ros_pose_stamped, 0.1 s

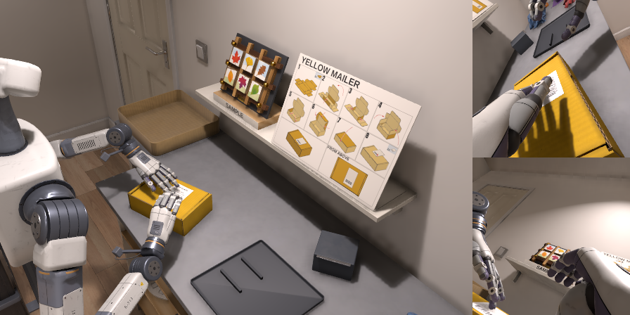R 411 -61 962, 75 59 -31, 25 19 95, 60, tips 15 9 125, 21 84 125, 4 84 125, -13 85 121, -27 85 109. L 447 137 890, 4 -8 -100, -39 92 -9, 20, tips 55 -104 75, 26 -140 101, 4 -138 116, -18 -145 98, -40 -123 85. Base. Camera -51 -1027 1899, 49 65 -58, 79 -61 -1
right_pose: {position: {x: 0.4113, y: -0.0606, z: 0.9617}, orientation: {x: 0.356, y: 0.727, z: 0.528, w: 0.257}}
right_gripper: {position: 0.0599}
right_thumb: {thumb_x: 0.0149, thumb_y: 0.0093, thumb_z: 0.1246}
right_index: {index_x: 0.0211, index_y: 0.0842, index_z: 0.1254}
right_middle: {middle_x: 0.0042, middle_y: 0.0841, middle_z: 0.1253}
right_ring: {ring_x: -0.0125, ring_y: 0.0846, ring_z: 0.1215}
right_little: {little_x: -0.0274, little_y: 0.0854, little_z: 0.1091}
left_pose: {position: {x: 0.4467, y: 0.1370, z: 0.8903}, orientation: {x: -0.198, y: 0.979, z: -0.044, w: 0.012}}
left_gripper: {position: 0.0203}
left_thumb: {thumb_x: 0.0554, thumb_y: -0.1038, thumb_z: 0.0747}
left_index: {index_x: 0.0261, index_y: -0.1403, index_z: 0.1010}
left_middle: {middle_x: 0.0036, middle_y: -0.1379, middle_z: 0.1163}
left_ring: {ring_x: -0.0177, ring_y: -0.1446, ring_z: 0.0978}
left_little: {little_x: -0.0403, little_y: -0.1227, little_z: 0.0848}
base: {forward: 0.0000, left: 0.0000, turn_left: 0.000}

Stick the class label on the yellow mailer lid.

right_pose: {position: {x: 0.4258, y: -0.0958, z: 0.9733}, orientation: {x: 0.360, y: 0.734, z: 0.518, w: 0.251}}
right_thumb: {thumb_x: 0.0150, thumb_y: 0.0097, thumb_z: 0.1244}
right_index: {index_x: 0.0206, index_y: 0.0837, index_z: 0.1252}
right_middle: {middle_x: 0.0042, middle_y: 0.0843, middle_z: 0.1253}
right_ring: {ring_x: -0.0125, ring_y: 0.0848, ring_z: 0.1215}
right_little: {little_x: -0.0271, little_y: 0.0870, little_z: 0.1088}
left_pose: {position: {x: 0.4159, y: 0.1266, z: 0.8893}, orientation: {x: -0.198, y: 0.979, z: -0.042, w: 0.011}}
left_gripper: {position: 0.0232}
left_thumb: {thumb_x: 0.0554, thumb_y: -0.1043, thumb_z: 0.0750}
left_index: {index_x: 0.0264, index_y: -0.1438, index_z: 0.0964}
left_middle: {middle_x: 0.0046, middle_y: -0.1449, middle_z: 0.1103}
left_ring: {ring_x: -0.0178, ring_y: -0.1438, ring_z: 0.0976}
left_little: {little_x: -0.0409, little_y: -0.1229, little_z: 0.0842}
base: {forward: 0.0000, left: -0.0001, turn_left: 0.000}
